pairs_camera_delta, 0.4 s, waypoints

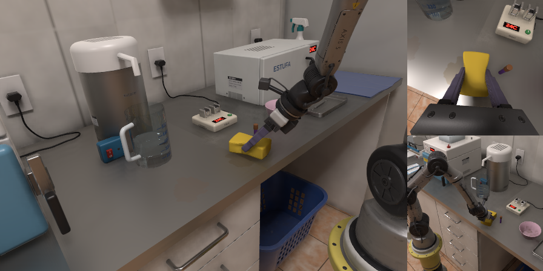R 127 19 709, -49 57 67, 53 -42 74, 45. Camera 374, -8 -89 -45

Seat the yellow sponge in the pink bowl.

position x=+5 y=-72 z=-19 rotation rx=-0.8 ry=+4.2 rz=+0.6 grip=-2
